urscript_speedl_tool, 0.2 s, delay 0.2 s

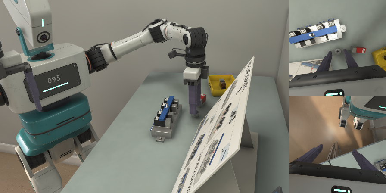R -396 338 585, 0 100 0, 77 0 64, 128. L 142 489 802, 0 100 0, 40 0 91, 50. Base. Camera 532, -4 47 88, 100 9 0

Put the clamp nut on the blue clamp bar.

speedl(in_tool([0.000, 0.000, 0.000, 0.00, 0.00, 0.00]), a=5) # right
rq_move(0) # right
speedl(in_tool([0.000, 0.000, 0.013, 0.00, 0.00, 0.00]), a=5) # left
rq_move(155) # left
set_base([0.000, 0.000, 0.00])
